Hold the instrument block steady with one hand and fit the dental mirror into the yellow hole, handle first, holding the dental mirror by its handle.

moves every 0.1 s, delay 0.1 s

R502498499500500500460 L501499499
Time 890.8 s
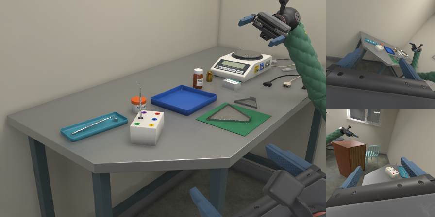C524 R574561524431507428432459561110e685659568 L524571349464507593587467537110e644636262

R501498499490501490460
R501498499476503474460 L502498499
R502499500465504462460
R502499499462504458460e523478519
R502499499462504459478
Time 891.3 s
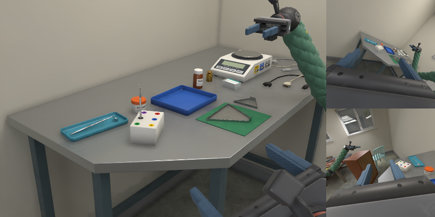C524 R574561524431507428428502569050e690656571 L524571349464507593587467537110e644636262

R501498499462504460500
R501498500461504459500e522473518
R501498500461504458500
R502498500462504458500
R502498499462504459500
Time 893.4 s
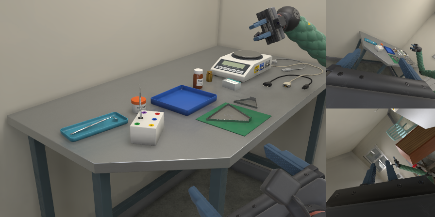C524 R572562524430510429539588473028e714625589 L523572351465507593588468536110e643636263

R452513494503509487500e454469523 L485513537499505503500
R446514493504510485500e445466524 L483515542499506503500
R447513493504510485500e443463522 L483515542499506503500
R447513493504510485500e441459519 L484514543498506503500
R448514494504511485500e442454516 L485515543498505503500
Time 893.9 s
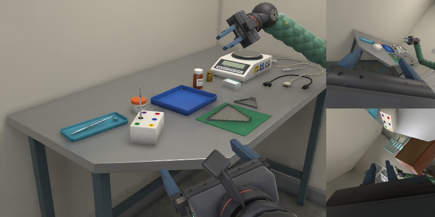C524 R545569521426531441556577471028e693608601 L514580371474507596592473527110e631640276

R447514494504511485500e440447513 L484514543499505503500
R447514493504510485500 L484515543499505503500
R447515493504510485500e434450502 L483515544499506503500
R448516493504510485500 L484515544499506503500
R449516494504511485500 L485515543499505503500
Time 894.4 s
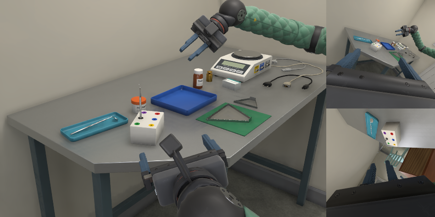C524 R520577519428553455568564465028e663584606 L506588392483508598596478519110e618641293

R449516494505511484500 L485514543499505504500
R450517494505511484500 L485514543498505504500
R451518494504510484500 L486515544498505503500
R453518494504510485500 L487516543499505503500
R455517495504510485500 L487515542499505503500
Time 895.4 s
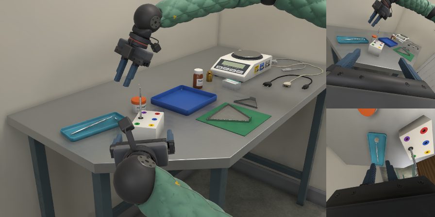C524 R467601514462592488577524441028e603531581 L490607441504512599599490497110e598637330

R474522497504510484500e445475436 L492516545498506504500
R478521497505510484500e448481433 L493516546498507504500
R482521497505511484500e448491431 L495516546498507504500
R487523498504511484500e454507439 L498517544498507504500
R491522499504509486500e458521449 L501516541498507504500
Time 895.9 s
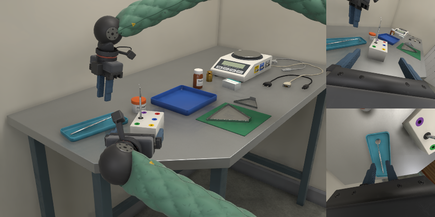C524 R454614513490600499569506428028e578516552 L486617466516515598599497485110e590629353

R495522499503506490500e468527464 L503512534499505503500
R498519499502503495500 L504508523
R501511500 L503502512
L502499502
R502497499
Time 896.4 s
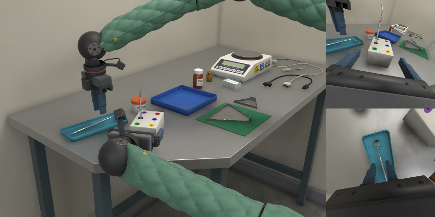C524 R451624514503600502564500423028e567522539 L487623479521517596598500479110e588624367

hold
hold
hold
hold
L503496499
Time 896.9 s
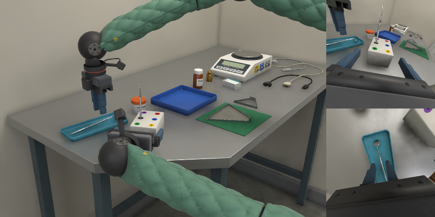C524 R451624513503600503564500423028e567522539 L487623479521517596598500479110e588623367

R502497500 L503495499
R502497500 L503496499
hold
hold
hold
R501502499 L503500507
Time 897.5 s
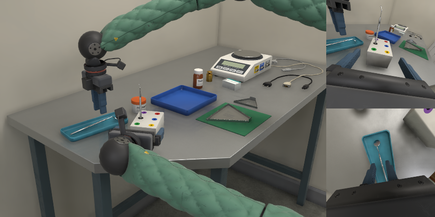C524 R451624514503600503564500423028e567522539 L487622479521517596598500479110e588624367

R501506499 L504502515
R501510500500499500500 L505503520499500501500
R502511500 L506502519
R502510499 L506501517
R502508499 L505501516
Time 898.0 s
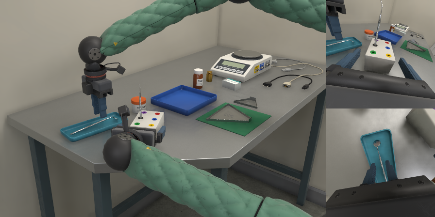C524 R451628514503600502565500424028e566524538 L489624486521518596598500479110e588623371

R501507499 L505501515
R502507500e491514489 L504501513
R502506500e490512487 L504500511
R502505500e490511486 L504499510
R501504499e490512486 L504499509
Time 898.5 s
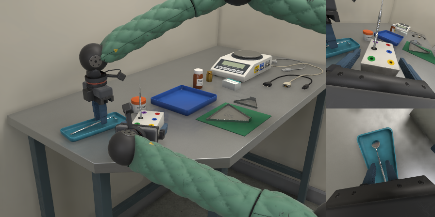C524 R451633514503600502565500424028e565525537 L490625494521518596598500479110e589622377

R501503499e490513487 L503500508
Re491513489
R502499500 L502498501
hold
R502497499500500501472 L502497499500500500460
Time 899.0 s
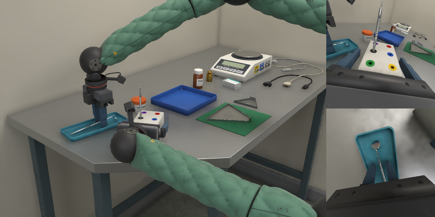C524 R451636514503600502565500424028e564525535 L491626498521518596598500479110e589622379

L502498499500500500460
L502498499500500500460
L502498499500500500460
L502498499500500500460
L502498499500500500490
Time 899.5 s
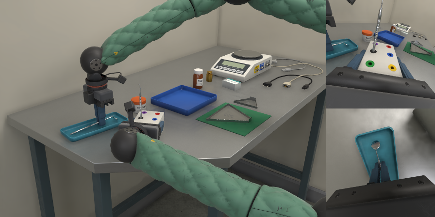C524 R451635514502600502565500424005e564524535 L491626498521518596598500479079e589622379

L502498499500500500490
L502498499500500500490
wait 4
R502487500
R502474500500499500500
R501460500503496500500
R502455501508493500500
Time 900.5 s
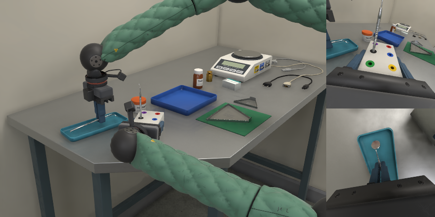C524 R451633514502600502565500424005e566522536 L491626498521518596598500479080e589622379

R502453501512490501500
R503454501514488502500e498482481 L502498498
R504457500515487502500e499483481
R505459500515487501500e499485482
R506460499515487501500e500489489
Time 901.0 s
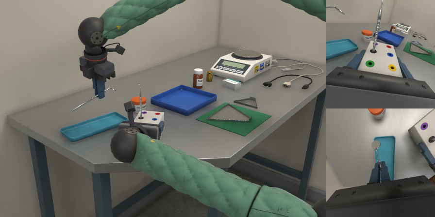C524 R452609514498598522578515439005e570506530 L491626498521518596598500479080e589622379

R508461498515487502500e501496499
R509464497515487502500e502502505
R510465496515487502500e501503506 L502498500
R511469494515488501500e500501502
R512470493515487501500e501501502 L501498499
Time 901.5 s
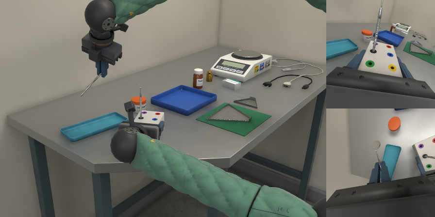C524 R455590514488588545589530465005e575499533 L491626498521518596598500479080e589622379

R513473492515487501500e502501503
R515475492515487502500e501503506
R515478490515487502500e501503505
R516482490515487502500e500507506
R517484489515487502500e500503503
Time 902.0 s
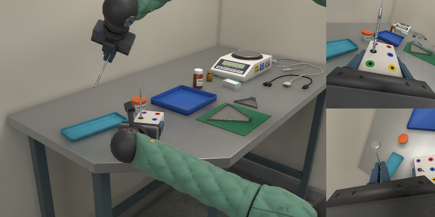C524 R461578510474575561592538493005e580495538 L491626498521518596598500479080e589622380

R518486488515487502500e500504504
R519489487515487501500e499506505
R520493487515487501500e499504502
R519495487515487502500e498502500
R519498486515487502500e496509504
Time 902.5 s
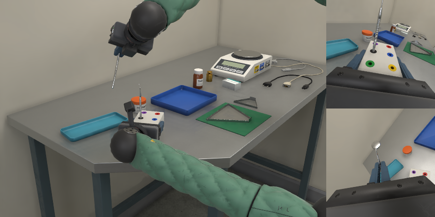C524 R470572504455554571589537528005e584495543 L491626498521518596598500479080e589622379

R519501486515487501500e495510503
R519504486515487501500
R519505486515487502500
R519508486514487502500
R519511486514487502500
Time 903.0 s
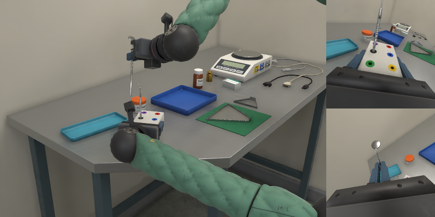C524 R479574496437533570577527557005e586494544 L491626497521518596598500479080e589622380

R518513486515487502500
R516515487515487501500e489506491
R514516488514487501500e488518501
R513518490514487502500e488519501
R512519491513488502500
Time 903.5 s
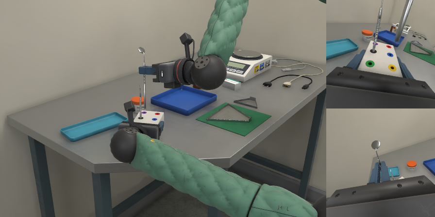C524 R488581489420515559560511579005e584494542 L491626497521518596598500479080e589621380

R510519491509492501500
R508518493
R505511497
hold
hold
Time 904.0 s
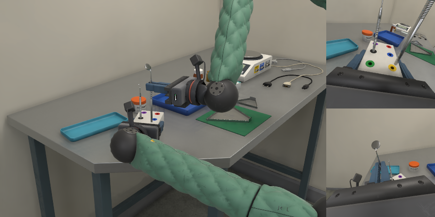C524 R492591486414506550550501586005e579498539 L491626498521518596598500479080e589622380

hold
hold
hold
hold
R501499498
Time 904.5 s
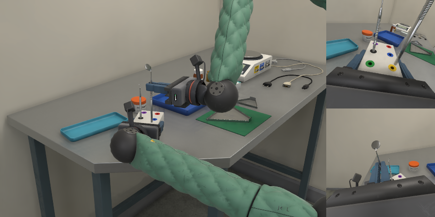C524 R492591486414507550550501586005e579498539 L491626498521518596598500479080e589622380

hold
hold
hold
R501501499501500501500
R501504498
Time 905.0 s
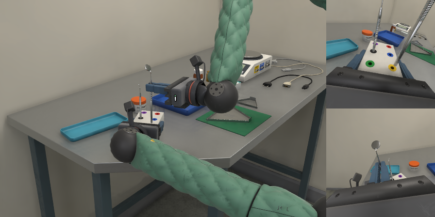C524 R491592486414507550551501586005e579498539 L491626498521518596598500479080e589622380

R501506498
R501504499
R502504500
R502505500
hold
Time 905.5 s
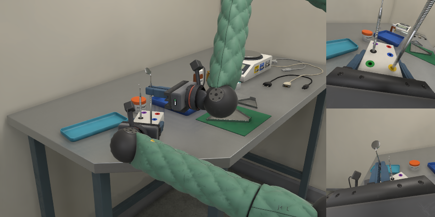C524 R491594486414505550550501586005e577500537 L491626497521518596598500479080e589621380

hold
hold
R502499500
R502496500
R502494500
R502493500 L502497499
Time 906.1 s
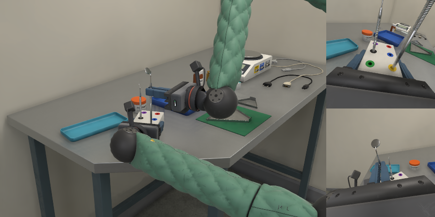C524 R491595486414505550550500586005e577500538 L491626498521518596598500479080e589621380

hold
hold
hold
hold
hold
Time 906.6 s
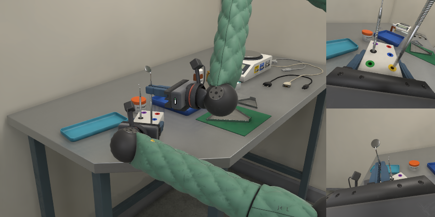C524 R491593486414506550551500586005e578499538 L491626498521518596598500479080e589622379

R501499500
hold
R501499500
hold
hold
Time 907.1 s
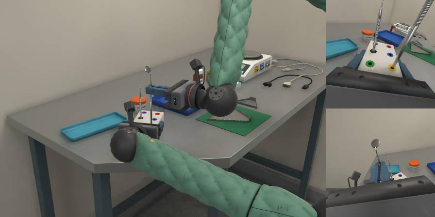C524 R491594486414506550551500586005e578500538 L491626498521518596598500479080e589622379

hold
hold
hold
hold
R501499500
R502500500
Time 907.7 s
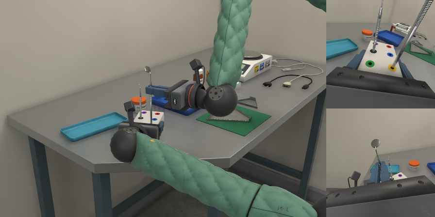C524 R491594486414506550551500586005e578500538 L491626498521518596598500479080e589622379

R502501500
R502501499
R501502499
R501502499
R501501499
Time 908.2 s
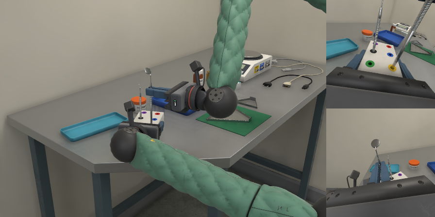C524 R491595486414506550551500586005e577501538 L491626498521518596598500479080e589622379

hold
hold
hold
R502504499
R502510499
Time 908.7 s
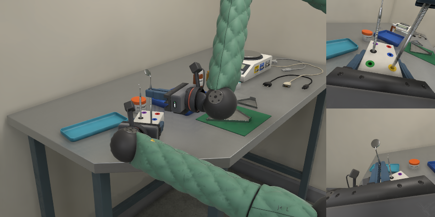C524 R491596486414506550551500586005e577501538 L491626498521518596598500479080e589622379

R501513499
R501512499
R502511500
R502509500
R501508499
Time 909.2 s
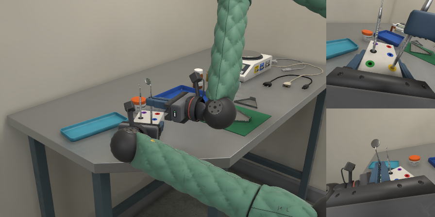C524 R491603486414506550550500586005e574505536 L491626498521518596598500479080e589622379

R501507499
R501505499
R501504499
hold
hold
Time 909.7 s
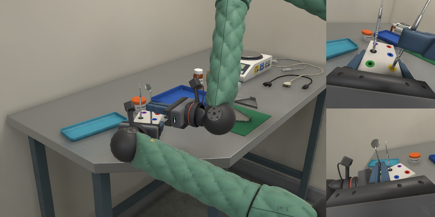C524 R491607486414506550551500586005e572508535 L491626498521518596598500479080e589622379

hold
R502499500500500500519
hold
hold
R501499499
Re495502493
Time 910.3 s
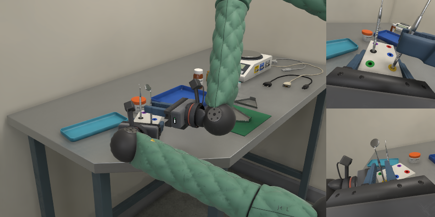C524 R491607486414506550551500586024e571508535 L491626498521518596598500479080e589622379

hold
R506497497 L502497499501500500530
R513497493
R524496487
R534494481
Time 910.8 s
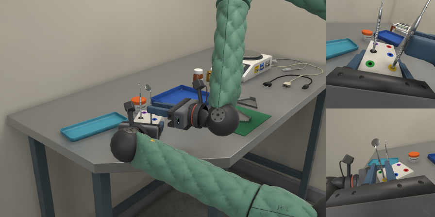C524 R494607484414506550550500586024e571507534 L491626498521518596598500479080e589622379

R541490477500500500540 L501497493
R540486477500500500540 L499495483
R535485480501500500540 L495493469
R525485485501500501540 L492490456
R515489491500500501540 L491486448
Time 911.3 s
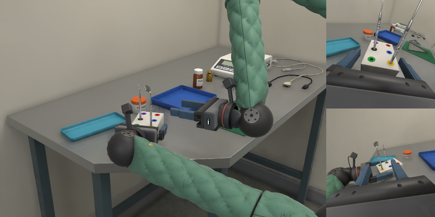C524 R513602474414506550550500587068e570505530 L489625489521518596598500479110e589622375

R506494497500500500534 L491481447
R502497500 L493479456
L496481469
L498486482
L500493492
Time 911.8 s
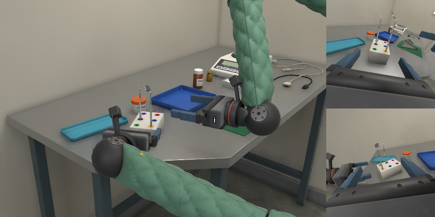C524 R515600473414506550550500587110e571503530 L485616468521518596598500479110e587622360

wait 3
L502498499
hold
hold
L501497499
hold
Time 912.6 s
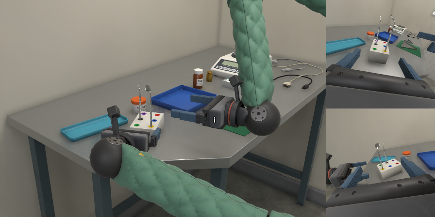C524 R515600472414506550550500587110e571503529 L484616467521518596598500479110e587621358

hold
hold
hold
hold
hold
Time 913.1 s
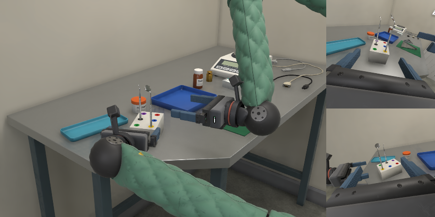C524 R515600473414506550550500587110e571503530 L484616467521518596598500479110e586621359

hold
L502498499
